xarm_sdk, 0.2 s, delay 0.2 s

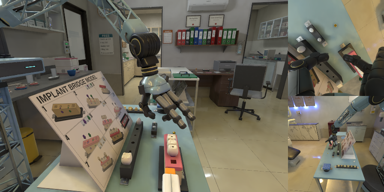R 842 64 964, 19 1 -98, 84 -51 16, 39, tips 0 -32 158, 30 124 157, 0 30 160, -30 124 157. Camera 916 -481 1224, -23 93 -29, 97 23 -1
arm.set_servo_cartesian([842.1, 63.8, 964.1, 170.9, -6.2, 59.6])
arm.set_gripper_position(217)
arm.move_thumb(0.0, -32.1, 157.8)
arm.move_index(30.3, 124.3, 157.4)
arm.move_middle(0.0, 30.1, 159.8)
arm.move_ring(-30.3, 124.4, 157.1)

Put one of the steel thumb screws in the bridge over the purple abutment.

arm.set_servo_cartesian([831.4, 90.3, 953.4, 172.5, -1.1, 93.4])
arm.move_thumb(0.0, -32.9, 157.8)
arm.move_index(30.3, 123.8, 157.6)
arm.move_middle(0.0, 30.4, 160.0)
arm.move_ring(-30.3, 124.1, 157.4)
